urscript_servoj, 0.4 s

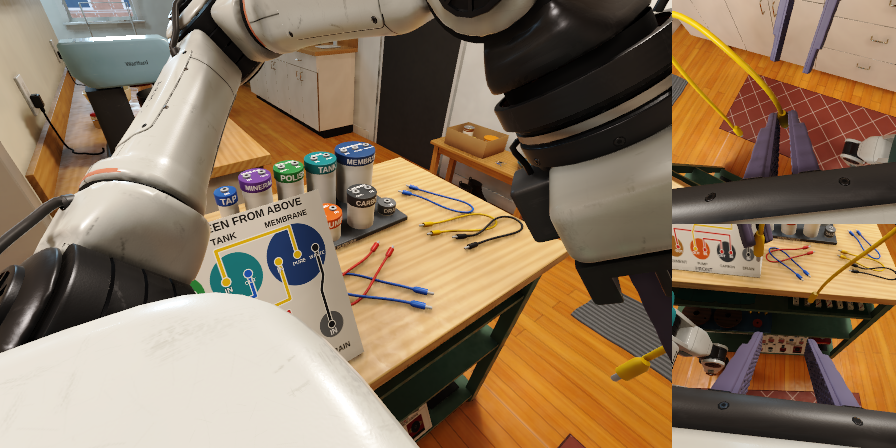R joints 59 43 -28 116 104 -92 -19, 402 -86 284, 5 72 -70, 100 -7 0, 56. L joints 128 53 -88 131 113 -61 25, 355 44 339, 32 -55 -77, -86 -50 0, 12. Torso joints 374. Base. Head 59 36. Camera 117 75 519, 42 69 -59, 86 -52 0
servoj([1.0367, 0.7485, -0.4853, 2.0329, 1.8096, -1.6038, -0.3339]) # right
rq_move(143) # right
servoj([2.2310, 0.9210, -1.5431, 2.2871, 1.9652, -1.0715, 0.4290]) # left
rq_move(230) # left
set_torso([0.374])
set_base([0.000, 0.000, 0.0000])
set_head([1.0292, 0.6285])

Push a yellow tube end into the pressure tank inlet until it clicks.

servoj([1.0360, 0.7494, -0.4843, 2.0345, 1.8099, -1.6032, -0.3335]) # right
servoj([2.2313, 0.9213, -1.5419, 2.2871, 1.9671, -1.0728, 0.4294]) # left
rq_move(255) # left
set_base([0.027, 0.000, -0.0007])
